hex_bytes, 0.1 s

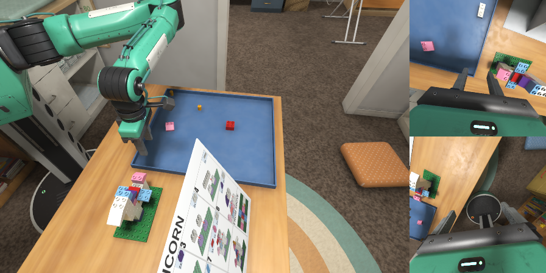R -505 296 137, 0 100 0, -87 0 -49, 110. L -186 475 373, 0 100 0, -8 0 -100, 46. Base. Camera 1398, -2 77 64, 100 3 0

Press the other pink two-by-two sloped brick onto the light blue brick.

80080080080080080000084372B85E7F78025F195F800800800
